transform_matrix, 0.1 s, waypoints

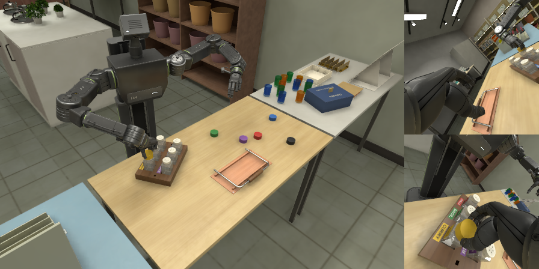R 475 -126 123, 0 0 -100, -65 76 0, 37, tips 12 15 104, 21 65 105, 5 64 105, -9 36 47, -18 36 43. L 401 358 252, 38 -33 -86, -66 55 -50, 49, tips 13 -8 105, 20 -70 105, 5 -70 105, -8 -34 55, -17 -32 50. Base. Camera 1409 -392 970, -68 40 -61, 49 87 2
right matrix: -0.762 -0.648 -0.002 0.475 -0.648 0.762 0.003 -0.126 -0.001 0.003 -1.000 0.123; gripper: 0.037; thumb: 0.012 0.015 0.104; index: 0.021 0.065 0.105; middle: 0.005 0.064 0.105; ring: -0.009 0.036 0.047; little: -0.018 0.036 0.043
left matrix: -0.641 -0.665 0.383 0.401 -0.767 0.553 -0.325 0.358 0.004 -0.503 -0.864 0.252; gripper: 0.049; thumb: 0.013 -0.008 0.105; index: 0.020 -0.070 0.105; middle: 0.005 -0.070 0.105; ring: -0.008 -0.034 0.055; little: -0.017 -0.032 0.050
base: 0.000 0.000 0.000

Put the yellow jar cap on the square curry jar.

right matrix: -0.763 -0.647 0.000 0.476 -0.647 0.763 0.004 -0.126 -0.003 0.003 -1.000 0.111; gripper: 0.022; thumb: 0.014 0.036 0.100; index: 0.019 0.055 0.104; middle: 0.005 0.055 0.103; little: -0.018 0.035 0.043
left matrix: -0.642 -0.664 0.383 0.400 -0.767 0.553 -0.325 0.358 0.004 -0.503 -0.865 0.252; index: 0.020 -0.069 0.105; middle: 0.005 -0.071 0.106
